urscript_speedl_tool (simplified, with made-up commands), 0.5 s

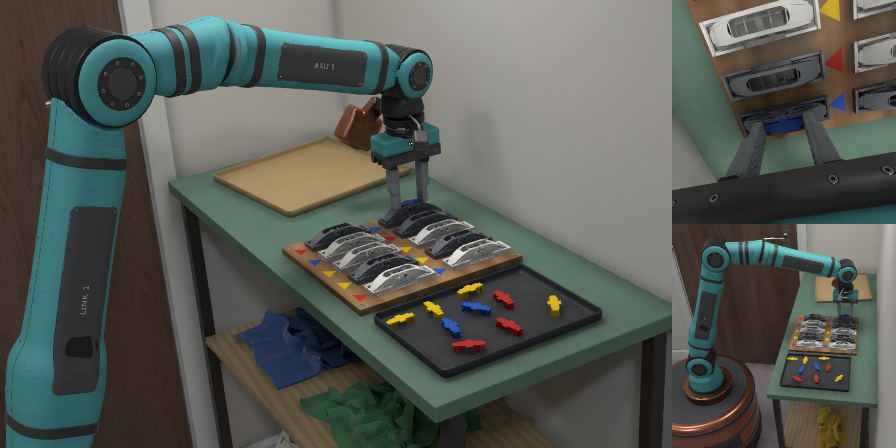R 64 709 1690, 0 100 0, -88 0 -47, 43. Camera 761, -4 40 91, 100 9 0

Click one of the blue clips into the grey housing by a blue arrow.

speedl(in_tool([-0.001, 0.000, 0.010, 0.00, 0.00, 0.00]), a=5)
rq_move(121)
